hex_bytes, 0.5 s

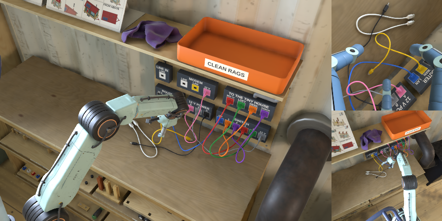R -20 1097 1038, -25 88 41, 15 -38 91, 89, tips 0 -52 146, 46 26 147, -45 26 147. Base. Camera 1298, 0 70 72, 100 0 0

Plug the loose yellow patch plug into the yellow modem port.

8D76AB9ABD0D7D544A5F8800800800800800800800800800800800800
